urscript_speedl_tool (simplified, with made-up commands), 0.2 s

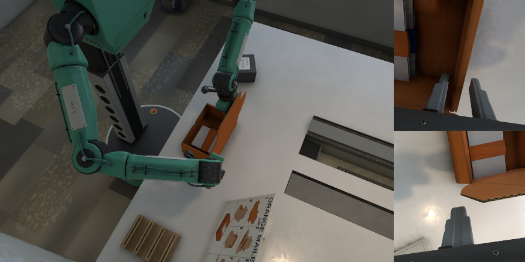R 28 1072 467, 8 89 45, 43 -44 79, 0. L 106 1152 759, 15 99 -8, 48 0 87, 30. Base. Camera 1218, -3 86 51, 100 3 0

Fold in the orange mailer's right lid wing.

right: speedl(in_tool([0.002, 0.060, 0.076, -0.14, 0.02, 0.02]), a=5)
right: rq_move(255)
left: speedl(in_tool([-0.003, 0.001, 0.029, 0.00, 0.00, 0.00]), a=5)
left: rq_move(185)
set_base([0.000, 0.000, 0.00])
